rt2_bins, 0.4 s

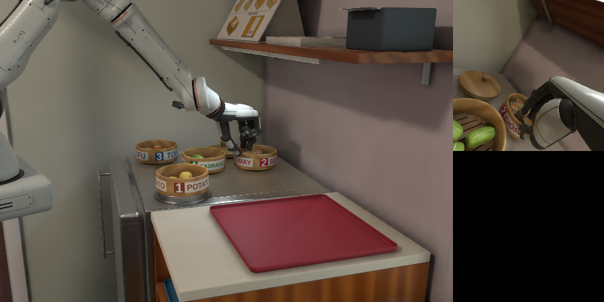R 774 -89 77, 36 6 -93, 92 16 36, 23, tips 21 44 176, 34 88 178, 9 88 178, -14 57 94, -31 56 84. Base. Camera -117 -1175 440, 59 77 -26, 79 -61 0

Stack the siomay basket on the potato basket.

0 128 128 111 128 129 128 228 128 131 128 128 125 128 128 124 128 128 128 128 128 128 128 128 128 128
